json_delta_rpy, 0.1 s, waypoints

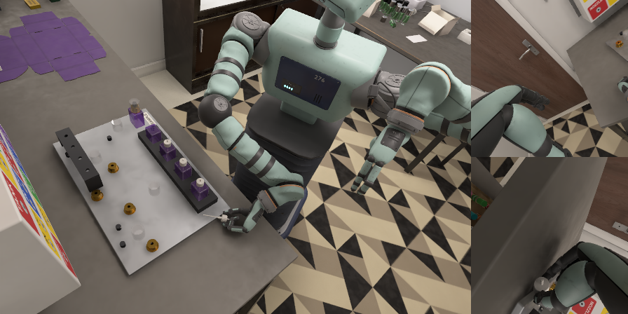R 524 -7 13, 23 -86 -46, 92 34 -18, 9, tips 9 22 105, 13 50 106, 5 37 62. L 413 228 310, 0 0 -100, -100 0 0, 81, tips 13 10 103, 18 -89 104, 3 -90 105. Base. Camera 905 119 784, -60 -22 -77, -49 86 14

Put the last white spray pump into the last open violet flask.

{"right": {"position": {"x": 0.0, "y": -0.7, "z": -0.9}, "rotation": {"roll": 0.4, "pitch": 0.1, "yaw": 0.5}, "grip": 0.00, "thumb": {"thumb_x": 5.0, "thumb_y": 14.3, "thumb_z": -3.6}, "index": {"index_x": 1.8, "index_y": -11.3, "index_z": -4.2}, "middle": {"middle_x": 0.0, "middle_y": -0.1, "middle_z": -2.5}}, "left": {"position": {"x": 0.2, "y": -0.2, "z": 0.1}, "rotation": {"roll": 0.3, "pitch": 0.2, "yaw": 0.0}}, "base": {"forward": -0.1, "left": -0.1, "turn_left": 0.0}}
